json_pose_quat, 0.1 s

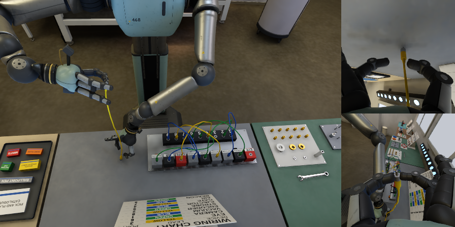R 505 -145 548, 0 97 -26, 94 8 33, 6, tips 0 -14 128, 23 77 145, 0 9 130, -23 84 143. L 526 -175 48, 34 -40 -85, 77 64 0, 32, tips 0 26 129, 23 -103 129, 0 -24 131, -23 -102 130. Base. Camera 975 -17 1049, -56 10 -83, 9 99 5
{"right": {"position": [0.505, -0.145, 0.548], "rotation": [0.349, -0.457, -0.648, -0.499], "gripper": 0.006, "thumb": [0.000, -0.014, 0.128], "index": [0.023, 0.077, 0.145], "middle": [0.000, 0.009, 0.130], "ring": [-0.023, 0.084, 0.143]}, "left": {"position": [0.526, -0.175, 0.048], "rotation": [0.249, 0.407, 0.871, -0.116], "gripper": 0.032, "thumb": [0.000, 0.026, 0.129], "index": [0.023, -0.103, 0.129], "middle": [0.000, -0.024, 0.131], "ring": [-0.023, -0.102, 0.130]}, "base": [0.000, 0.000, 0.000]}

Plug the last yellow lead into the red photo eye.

{"right": {"gripper": 0.000, "thumb": [0.000, 0.001, 0.118], "middle": [0.000, -0.016, 0.111], "ring": [-0.023, 0.088, 0.140]}, "left": {"position": [0.527, -0.174, 0.048], "rotation": [0.249, 0.407, 0.871, -0.115], "index": [0.023, -0.102, 0.129], "ring": [-0.023, -0.103, 0.129]}}
